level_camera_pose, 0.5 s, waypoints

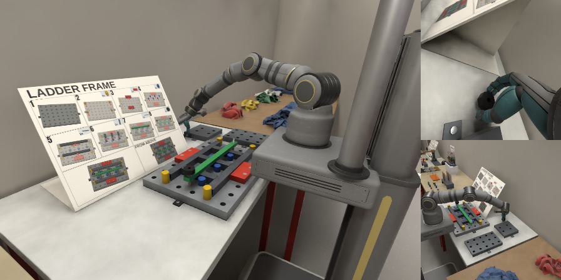R -132 392 1030, 0 100 0, -95 0 -30, 45, tips 13 11 104, 20 68 105, 5 68 105. Base. Camera 388, 1 37 93, 100 -3 0
R467598507500600500405500470045t500500500i500500500m500500500 B500500500

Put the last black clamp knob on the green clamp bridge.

R467598508500600500405500470031t500507500i500491500m500493500
